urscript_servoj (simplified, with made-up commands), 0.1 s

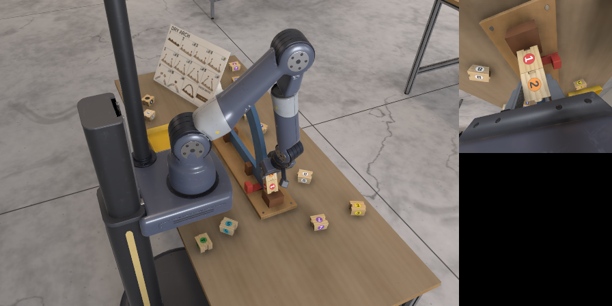R joints 11 54 116 61 31 -161, 362 44 125, -1 46 -89, -100 -2 0, 43. Torso joints 588. Base. Camera -188 -872 1170, 29 68 -67, 92 -39 1
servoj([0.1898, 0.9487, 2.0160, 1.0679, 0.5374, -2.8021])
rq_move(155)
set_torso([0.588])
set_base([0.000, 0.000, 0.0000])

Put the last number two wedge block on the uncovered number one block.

servoj([0.1886, 0.9499, 2.0139, 1.0664, 0.5376, -2.7990])
rq_move(102)
